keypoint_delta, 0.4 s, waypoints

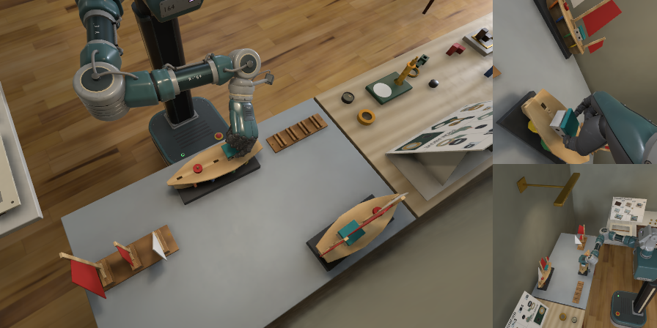R 4 696 399, -41 88 -24, 50 0 -86, 24, tips 15 20 125, 15 72 125, 6 45 63, -10 43 56, -22 42 51. Base. Camera 825, 5 89 45, 100 -6 0

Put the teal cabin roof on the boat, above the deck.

R500504500502499496497499505t500501500i500499500m500500500r500500500l501499501 B500500500
